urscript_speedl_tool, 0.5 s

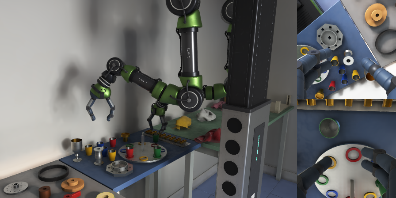R 54 507 1505, -6 100 0, 82 5 -57, 48, tips 0 -33 145, 12 32 147, -12 32 147. L -206 335 1147, 0 100 0, -99 0 -16, 49, tips 0 34 145, 12 -32 147, -12 -32 147. Base. Camera 1410, 0 21 98, 100 -1 0

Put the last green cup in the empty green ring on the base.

speedl(in_tool([0.061, -0.047, 0.045, -0.09, 0.06, 0.19]), a=5) # right
rq_move(157) # right
set_thumb([0.000, 0.000, 0.000]) # right
set_index([0.000, 0.000, 0.000]) # right
set_middle([0.000, 0.000, 0.000]) # right
speedl(in_tool([0.000, 0.001, 0.001, 0.00, 0.00, 0.00]), a=5) # left
rq_move(156) # left
set_thumb([0.000, 0.000, 0.000]) # left
set_index([0.000, 0.000, 0.000]) # left
set_middle([0.000, 0.000, 0.000]) # left
set_base([0.000, 0.000, 0.000])
